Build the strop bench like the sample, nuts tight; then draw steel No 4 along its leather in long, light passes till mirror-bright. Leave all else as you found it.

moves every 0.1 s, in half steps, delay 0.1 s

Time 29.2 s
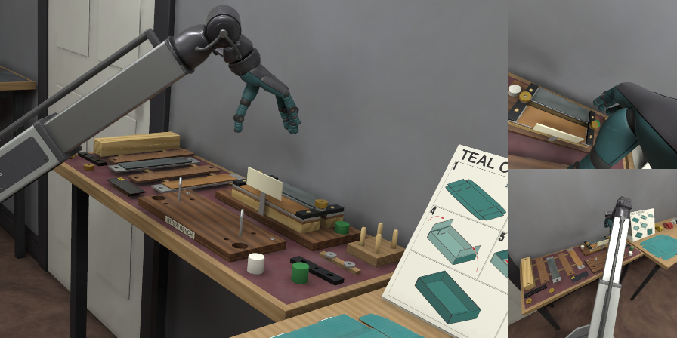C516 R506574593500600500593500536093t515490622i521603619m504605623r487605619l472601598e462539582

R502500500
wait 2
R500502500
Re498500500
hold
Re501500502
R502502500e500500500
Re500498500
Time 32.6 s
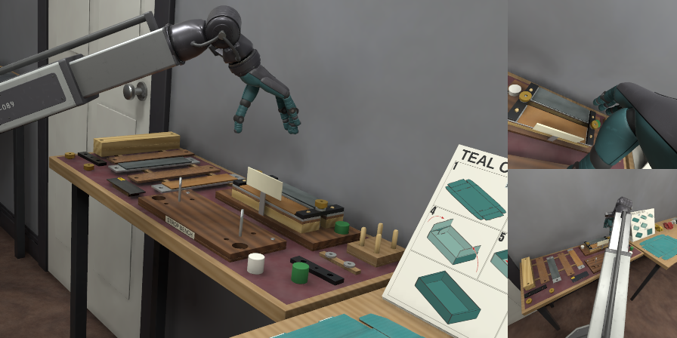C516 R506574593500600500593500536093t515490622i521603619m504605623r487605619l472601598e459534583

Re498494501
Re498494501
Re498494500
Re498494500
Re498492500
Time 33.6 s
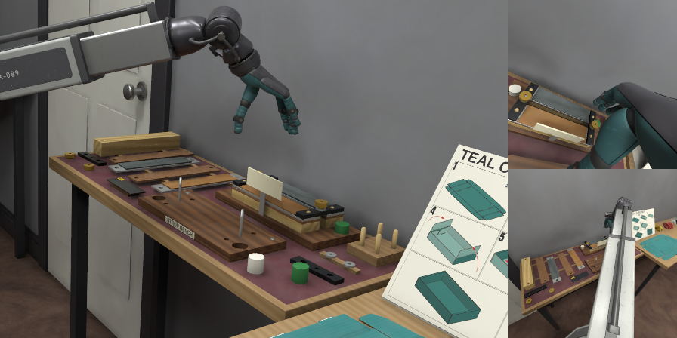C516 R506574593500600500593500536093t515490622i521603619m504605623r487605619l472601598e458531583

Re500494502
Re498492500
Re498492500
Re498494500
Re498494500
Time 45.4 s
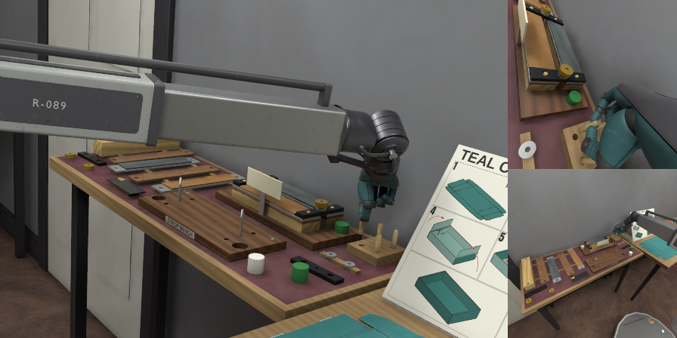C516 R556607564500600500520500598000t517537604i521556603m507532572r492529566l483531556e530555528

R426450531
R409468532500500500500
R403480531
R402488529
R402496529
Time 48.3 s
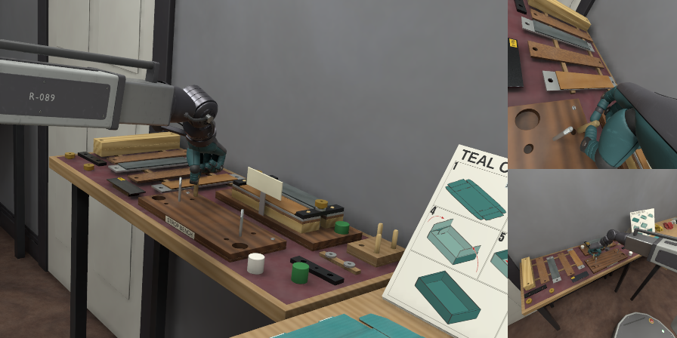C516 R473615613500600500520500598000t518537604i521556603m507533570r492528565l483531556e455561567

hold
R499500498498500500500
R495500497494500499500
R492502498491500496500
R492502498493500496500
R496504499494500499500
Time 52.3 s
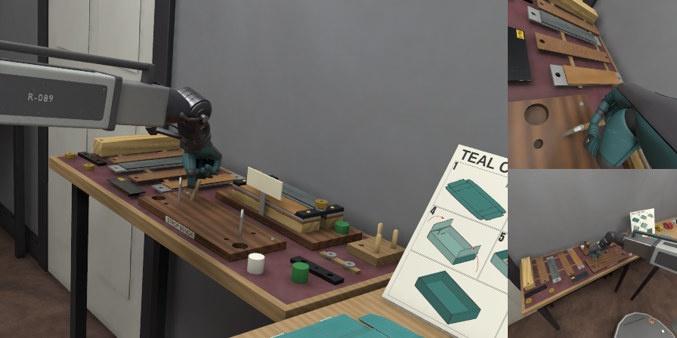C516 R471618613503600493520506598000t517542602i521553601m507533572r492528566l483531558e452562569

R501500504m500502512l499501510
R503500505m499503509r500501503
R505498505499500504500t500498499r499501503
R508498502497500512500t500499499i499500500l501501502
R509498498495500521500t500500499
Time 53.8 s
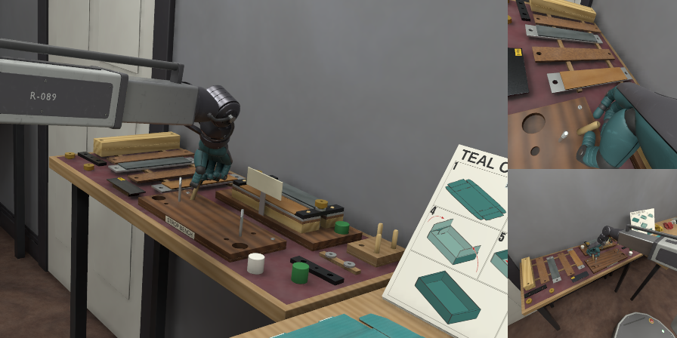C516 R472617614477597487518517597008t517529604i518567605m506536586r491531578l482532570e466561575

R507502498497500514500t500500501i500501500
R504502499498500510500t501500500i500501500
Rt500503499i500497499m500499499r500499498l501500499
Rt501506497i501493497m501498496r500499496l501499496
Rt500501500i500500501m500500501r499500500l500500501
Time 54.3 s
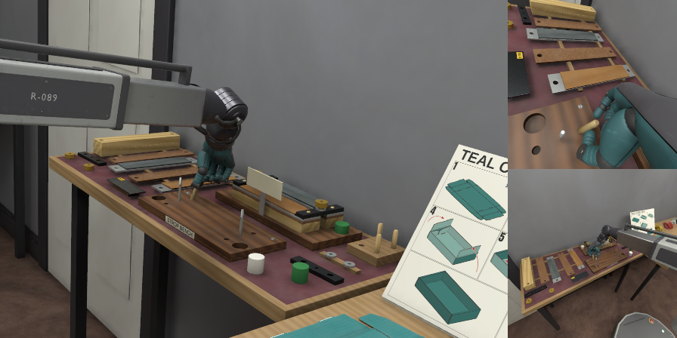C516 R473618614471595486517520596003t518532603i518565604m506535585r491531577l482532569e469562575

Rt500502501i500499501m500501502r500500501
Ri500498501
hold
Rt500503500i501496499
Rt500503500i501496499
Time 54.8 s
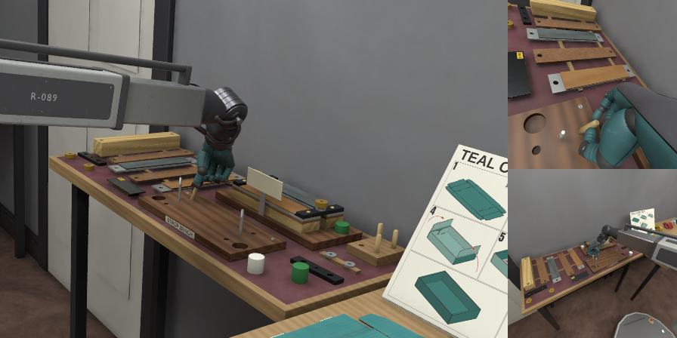C516 R473618614471595486517520596000t518534604i519562604m506536587r491531578l481532571e469562576

Rt500503500
Rt500502500i500497499
Rt500497500i500499500
Rt500500499i500498499m500500499r500500499l501500500
Rt501504497i501495497m500498496r500499496l501500497
Rt500508496i501493496l502499496
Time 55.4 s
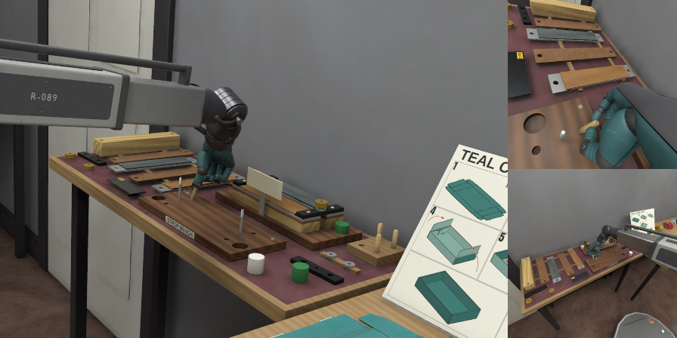C516 R473618614471595486517520596000t518535604i519559603m506536586r491531578l482532570e469562576

Rm500498496r500499496
R502498499t500507497i501493497m500498496r500499496l502500496
Rm500498496r500499496l502500496
Rt501508496m500499496r500499496l501499496
Ri502493496m501499496r500499496l501499496
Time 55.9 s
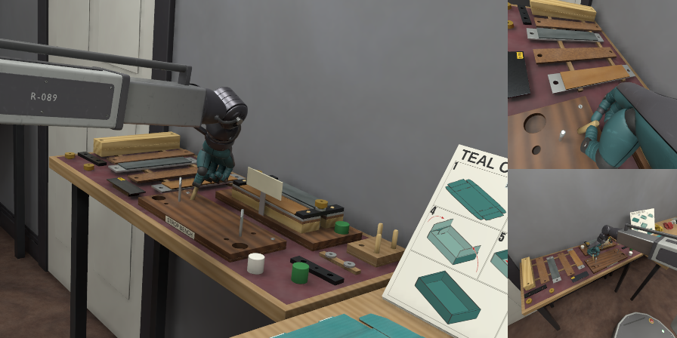C516 R473618614471595486517520596000t518537603i519557603m506533580r492529572l483531563e469562575

R500500498502500499500m501499496r500499496l500499496
R499498498504500493500m500499496r500499496
R497498497508500485500t500507497m500499496r500499496l500500498
R495496497509500480500t500504498i499495497m500500496r500500496l501501498
R493496494510500478500t501502499i499497498
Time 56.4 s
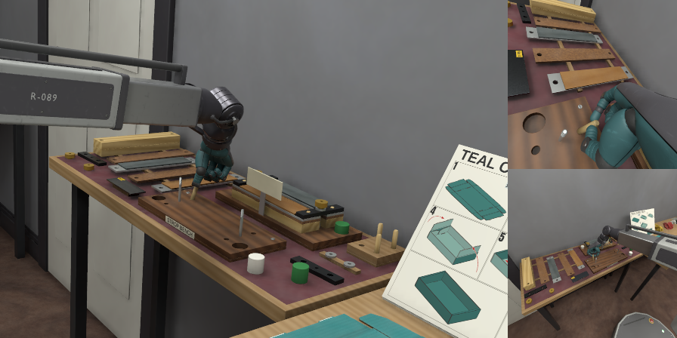C516 R472618614478597490519515597000t517538603i521557604m507532574r492528567l483530558e464562573

R491498494512500476500m500501499l500501501
R491498494512500476500m500501501r500501499l500500502
R493498494509500480500l500500503
R497500497508502485500
R499500498
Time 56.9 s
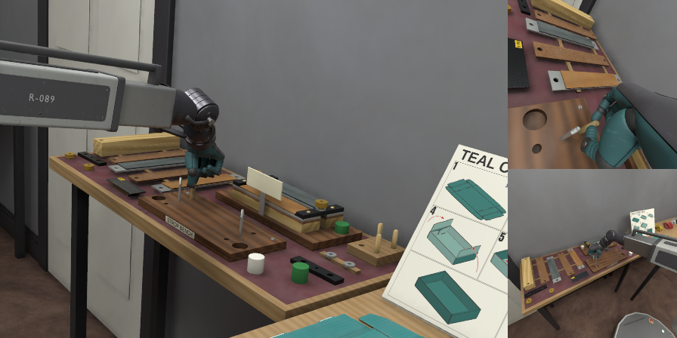C516 R471617613498600499520502598000t518537604i519558604m507533573r492529566l483531559e453563567

hold
hold
Rt500503498m500500501
R504500501t501504498i501495497l501500501
R503504503m500500499r499500497l501500500
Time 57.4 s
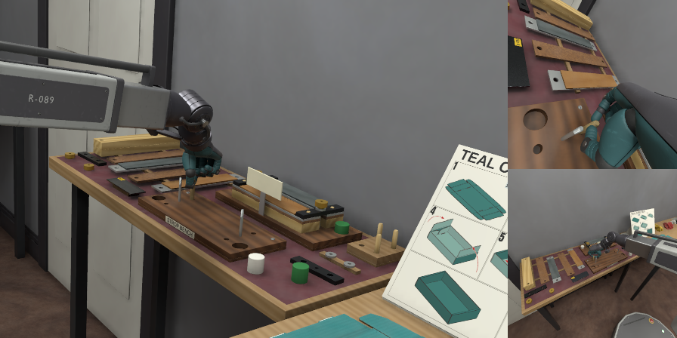C516 R471617613500600500521500598000t518537604i519558604m507533573r492529566l483531559e453563566

R502506499m500500498l501500499
R500506492
R501504494t501505497i501494497m500500498
R503504505t501506497i501494497r500500498
R503504505t501508496i501493497
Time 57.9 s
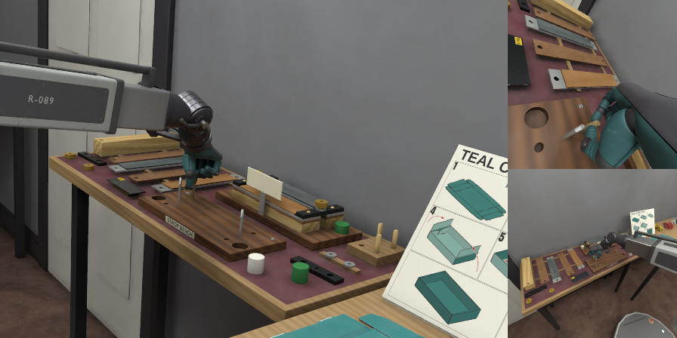C516 R471618613500600500521500598000t518537603i520557603m507533571r492529565l483531557e453563567

R501504494i501492496
R501504494t501510494i501491495
R503504505
R503504503
R502504492m500500499l501500500
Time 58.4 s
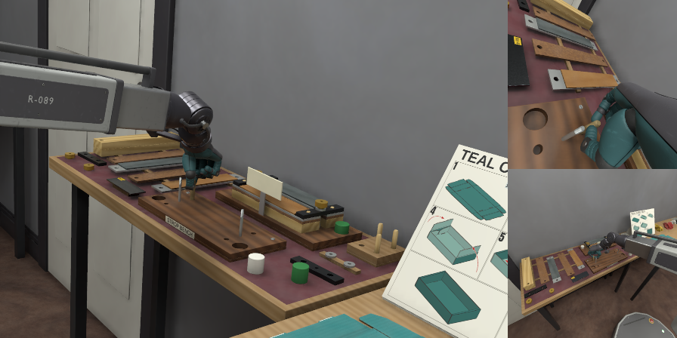C516 R471618613500600500521500598000t518537604i519557603m507533570r492529565l483531557e453564567

hold
R503504503
R503504505
R502504500
hold
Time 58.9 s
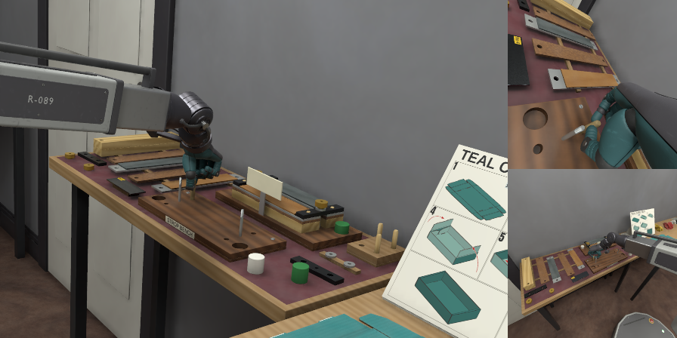C516 R471618613500600500521500598000t518538604i519556603m507533570r492529564l483531557e453564567

hold
Rt501507496i501495497l500501500
Rt500502499i500499499r500500499l500501500
R502502499t500499500i500501500r500500501l500499500
R502500499r500500501l500499500
R502496499t500498500
R502492499i500501500
R502490499t500496501i499503501r500500499
R502488499t500494500i499506501m500500505r500500503l501500504
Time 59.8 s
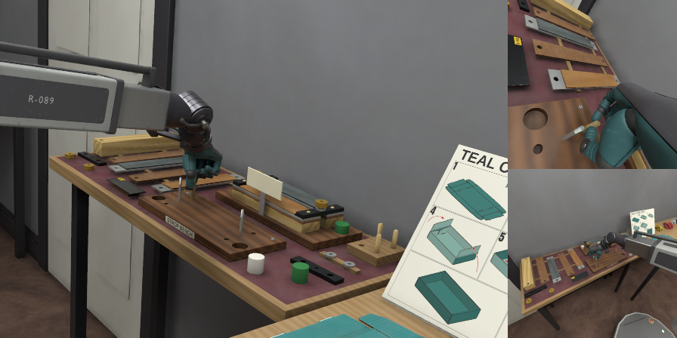C516 R471617613500600500521500598000t518535604i519559603m507533570r492529565l482530557e453563566

R502488499t500496500m500501505r499501506l500501508
R502488499t500499500m499502511l500501506
R502488499i500500501m499501506l500502509
R502488499m500501504r500501503l500501506
R502490499m500501506r500501503l500501506
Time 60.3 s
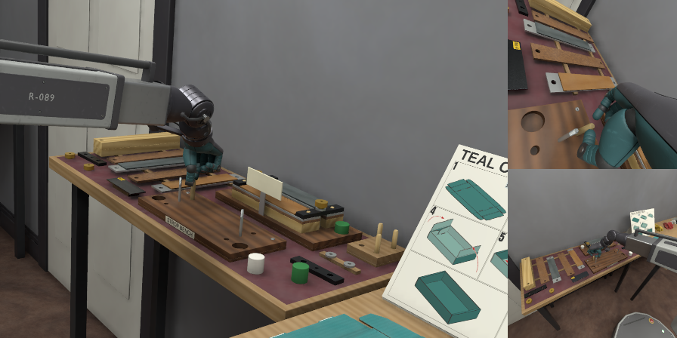C516 R471614613500600500521500598003t518531604i518564605m506534579r491530572l482531565e453560566

R502494500r500501503
R502496500r500501503
Rt500501500i500498500m500502503l500501502
Rt500505500i501495499l500501502
R502500499r500500501
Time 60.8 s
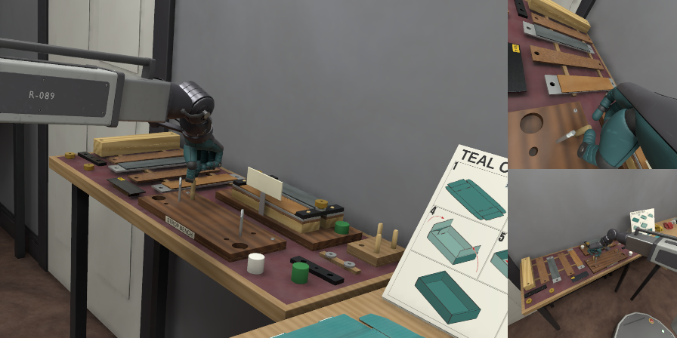C516 R471613613500600500521500598002t518532604i518563605m507536586r492531577l482532570e453559566

Ri501495499
Rt500502500i501495499
Ri500495499
Rt499502500i500496499
Rt500503500i500497499
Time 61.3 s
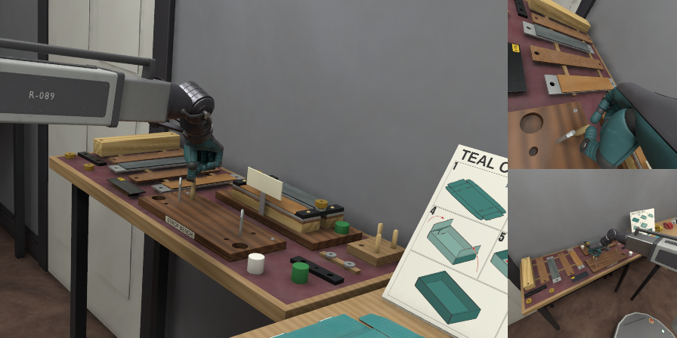C516 R471613613500600500521500598000t518537604i519555603m507536586r492531578l481532571e453559566

Rt500504499
R502502499t500504499
R502506499
R502508499t500503500
R502508499
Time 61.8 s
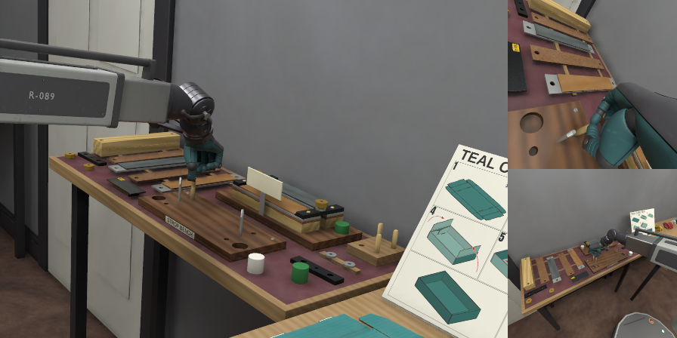C516 R471614613500600500521500598000t517541604i520553603m507536586r492531578l482532571e453560566

R500510498
R500514498t500502501
R500516498
R502518499
R500520498t501497501i500499500
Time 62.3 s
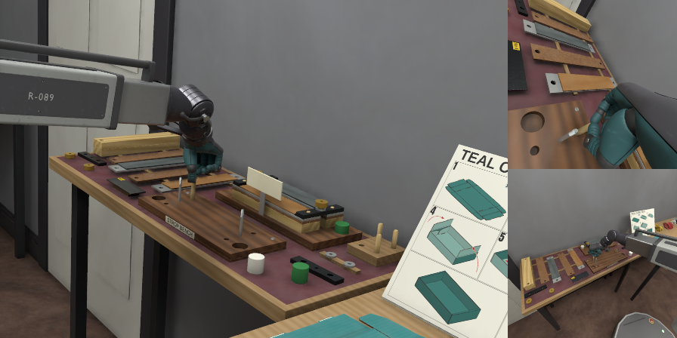C516 R471615613500600500521500598000t517543603i520554603m507536587r492531578l482532571e453561566

R500520498t501500499i501496498m500499499r500499498l501500499
R500520498t501504497i501493496m500498496r500499496l501499496
R500522498t502508496i502492495l502499496
R503524497i501493497m500498496r500499496l502499496
R502500500500500500500m500498496r500499496l502500496
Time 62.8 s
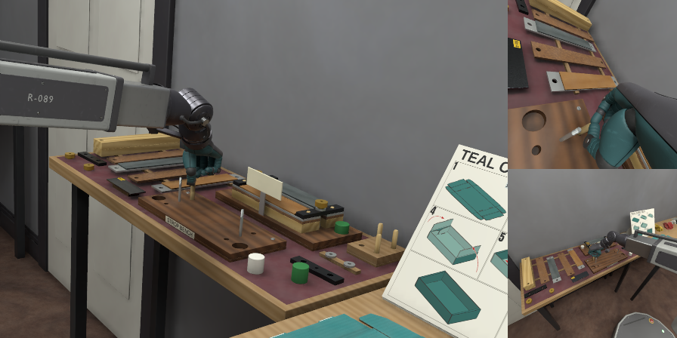C516 R471616613500600501521499598000t517542600i520551599m507535583r492531575l483532567e453563566

R502500499m500498496r500499496l501499496
Rm500499496r500499496l501499496
Rt501509497i501493496m500499496r500499496l501499496
Rm500499496r500499496
Rm500499496r500499496l500500497
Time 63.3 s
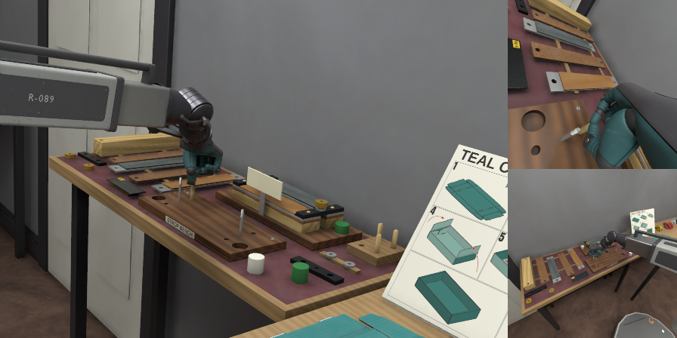C516 R471616613500600501521499598000t517542601i520551601m507532577r492529570l484530560e453562566

R502504499m500499496r500499496
R502498499500498500500r500500496
R502488499m500500497l500501499
R505472497500502500500t502509495r500500497
R508458494500504500500
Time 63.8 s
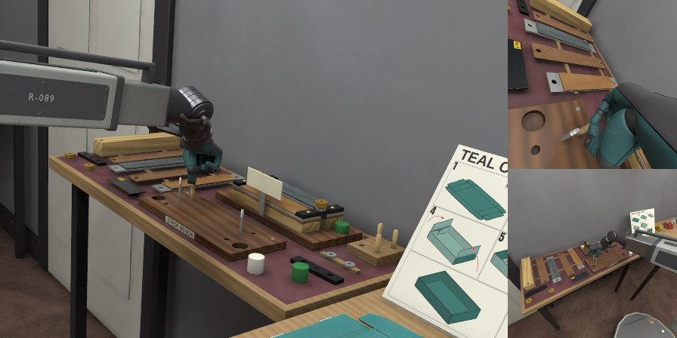C516 R471614613500600500521499598000t517542603i520552602m507532572r492528565l483531557e453559566

R519448484500512500500t502505496i501495496m500501502r500500501l500500502
R534444474500522500500t501497500i499504500m500502506r500500504l501499506
R552450458500536502500t500489502i498512503m499503513r499501508l500501511
R564464442500550502500i497513503m499504513l499502511
R571480432500558500500t500491503r499501504l499502508
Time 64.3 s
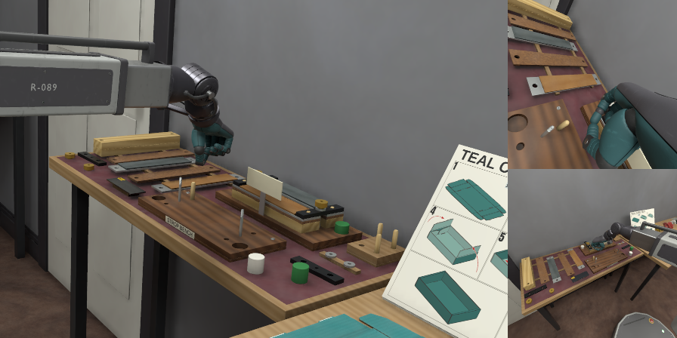C516 R479601606499600500541500591000t517536603i519559603m506534581r492529572l483531564e455549559

R571492425499562498500t500496500i499504501m500501503r500501503l500501505
R572502421499562498500m500500501r500501503
R573510424500562500500r500501502
R575516426500562500500r500501501
R578518429498560500500
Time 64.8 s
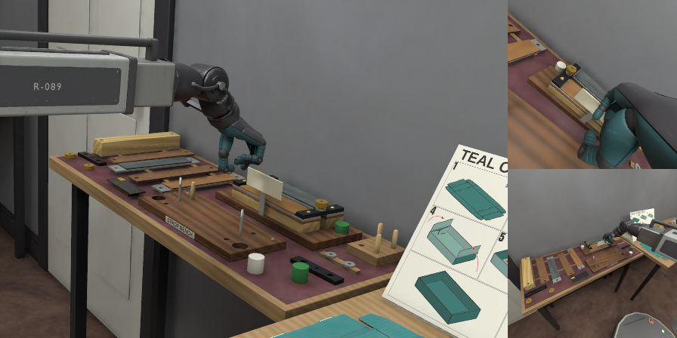C516 R498600586499600501584500555005t517530604i518565605m506536587r492530578l482532570e460549550

R583520434498560500500
R587520442498558500500
R591518449498544500500
R596518454499530498500
R597518459499516498500
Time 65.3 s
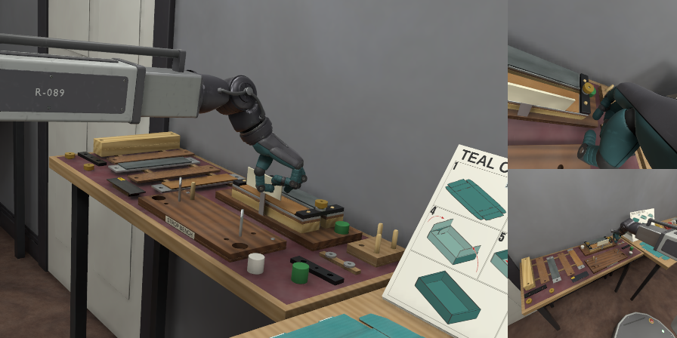C516 R521605570499600501599501510005t517530604i518565605m506536587r492531578l482532570e476553549

R599518461
R598516463
R598516463
R594516462
R588516463
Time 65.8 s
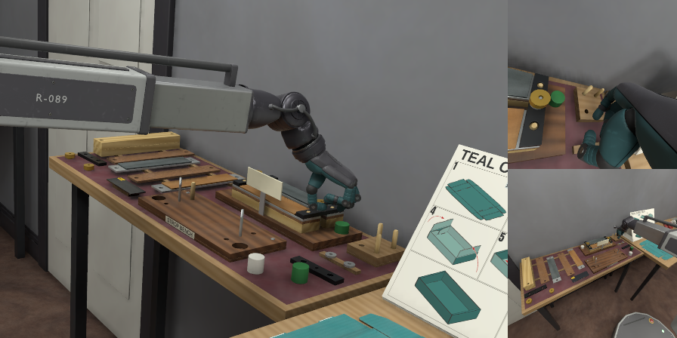C516 R547609560500600500600500505005t517530604i518565605m506536587r492531578l482532570e500557542

R575514465
R561510470
R546508475
R532506481
R518502488
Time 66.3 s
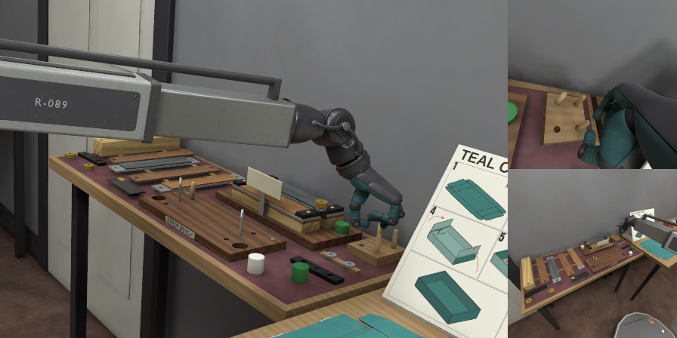C516 R564612553500600500600500506005t517530604i518565605m506536587r492531578l482532570e514559537

hold
hold
R500500500
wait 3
R500500500
hold
hold
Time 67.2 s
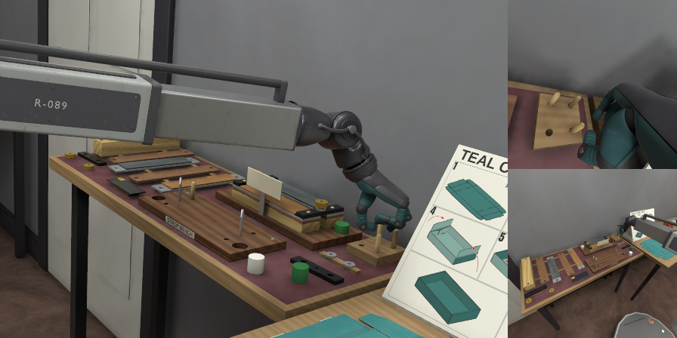C516 R565613552500600500600500505005t517530604i518565605m506536587r492531578l482532570e514560537

R500508506
R503518513
R503526511
R501530502
R500526498
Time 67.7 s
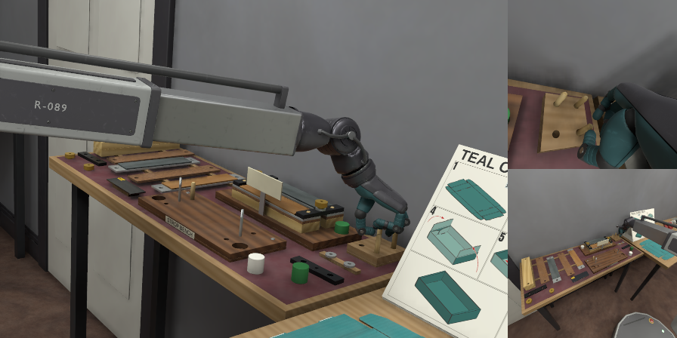C516 R565618554500600500600500506005t517530604i518565605m506536587r492531578l482532570e515564539

R500518498500502500500
hold
R500502500
hold
Rt500503500i500497499
Rt500505500i500495499
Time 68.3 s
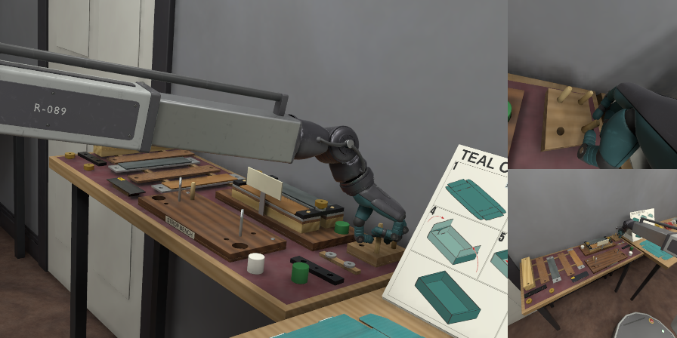C516 R565620554500600500600500505005t517531604i518565605m506536587r492531578l482532570e515566539

Ri501495499
Ri500496499
Rt500502500i500496499
Ri500496499
Rt500502500i500496499
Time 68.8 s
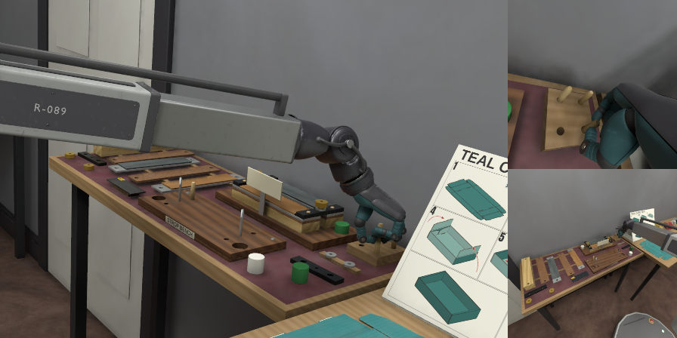C516 R565620554500600500600500505000t517536604i519558604m506536586r492531578l482532570e515566539

Rt500501498i500498499
Rt501504497i501496498m500499496r500499496l501500497
Rt501507495i501494496m500498496l501499496
Rt501506497m500498496r500499496l502499496
Rt501508497i502492496m500498496r500499496l502499496
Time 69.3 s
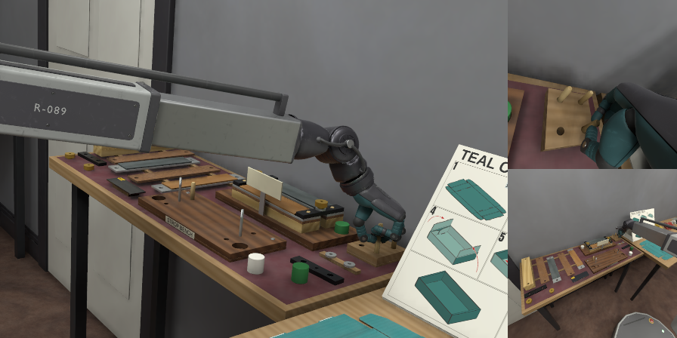C516 R565620554500600500600500505000t517537603i519557603m506534583r492530575l483531566e515566539

Rm500498496r500499496l502500496
Rm501499496r500499496l501499496
Rm501499496r500499496l501499496
R502492499m500499496r500499496
R502478499m500499496r500499496l500500498
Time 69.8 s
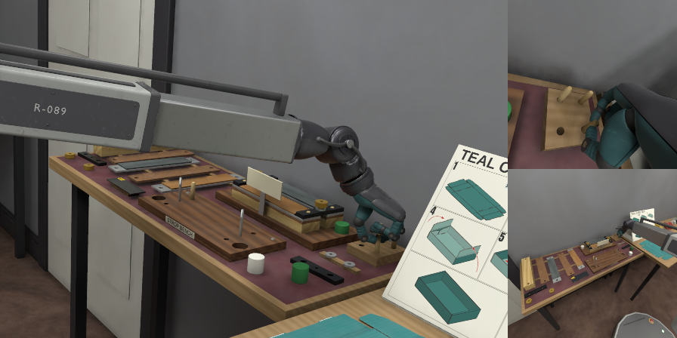C516 R565619554500600500600500505000t517537604i521557604m507532577r492529569l484530560e515565539

R491468502m500499496r500499496
R473464510
R446470517t502507495m500500497r500500497l500501499
R421484525
R404496527
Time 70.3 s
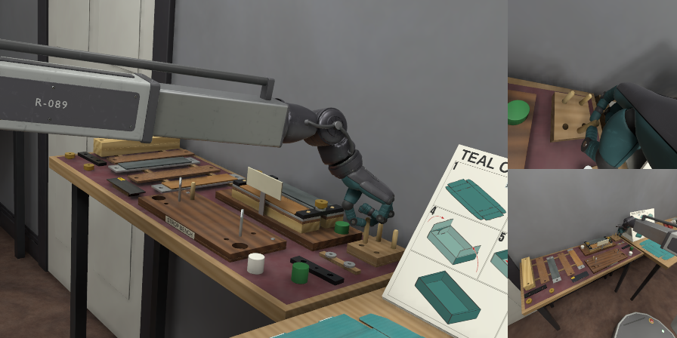C516 R554612557501600500600499505000t518537604i521557604m507532572r492528566l483531558e504559541

R397500525t501507496m500501498r499501498l500500499
R395500523500500502500
R395498523
R395498523
R395500523
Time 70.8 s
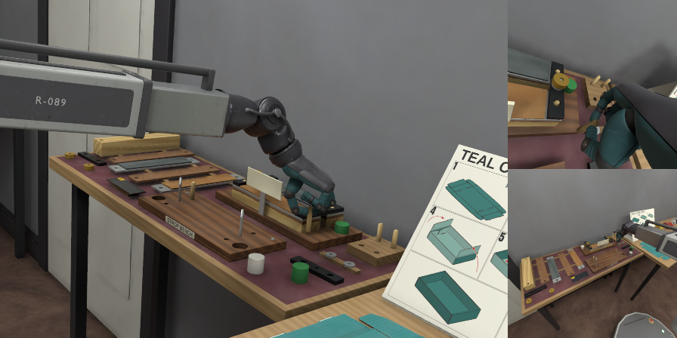C516 R525611564501600500600499505000t518537604i521557604m507532570r492529565l483531556e477558545

R396500527
R399500532
R402500537
R402500543
R406498552
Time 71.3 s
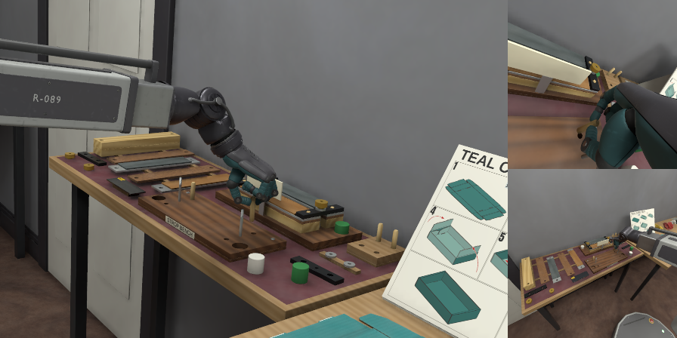C516 R498611573501600500600499505000t518537604i521557604m507532570r492529565l483531556e452558551

R411498558
R414498563
R415498565
R416498563
R417498559
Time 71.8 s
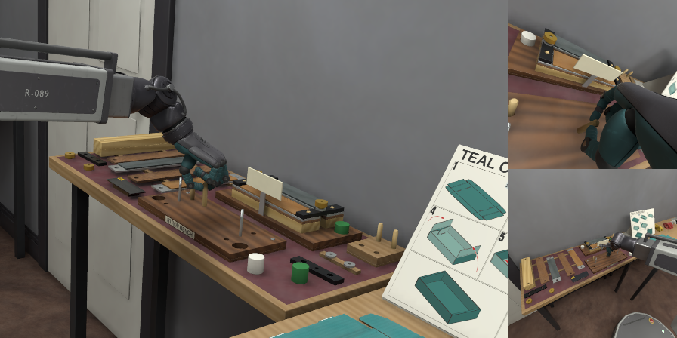C516 R473611590501600500600499504000t518537604i521557604m507532570r492529565l483531556e432557564

R424502549t503507496r500500498
R434506539
R454514525
R479522511
R493522502
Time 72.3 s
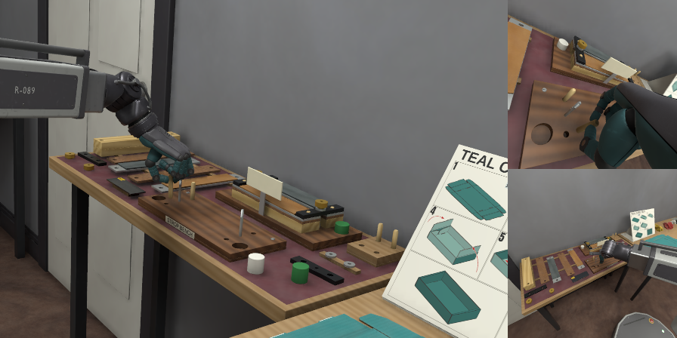C516 R458614599501600500600499505000t519537604i521557604m507532570r492528564l483531556e420559572

R500512500
hold
hold
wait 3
R504498499
hold
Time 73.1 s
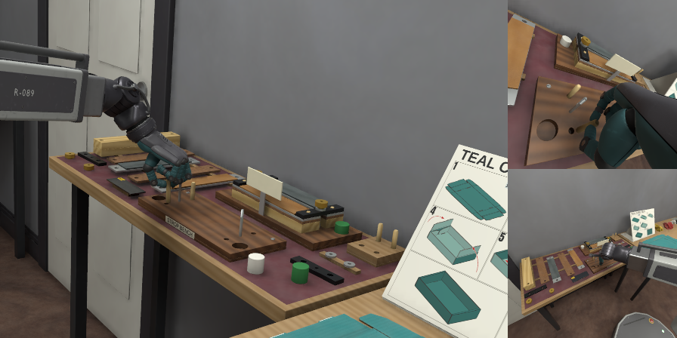C516 R458615599500600500600500505000t519537604i521557604m507532570r492528564l483531556e420560572

hold
hold
R502502500500498502500
R500502506497498505500
R499502510495500505500
R498502510495502505500
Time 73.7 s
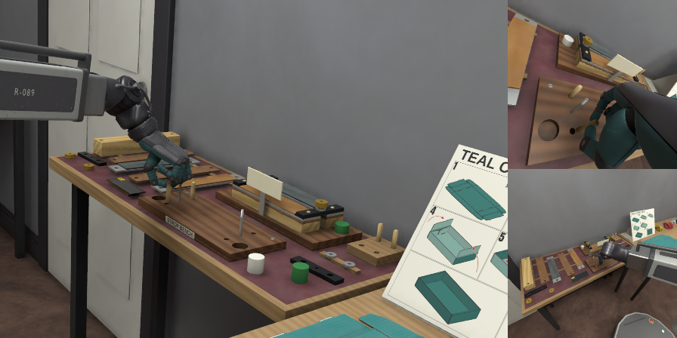C516 R458615600498600498600502505000t519537604i521557604m507532570r492528564l483531556e421560574

R499504506497500505500
R501506502
R504506501
hold
R502502499
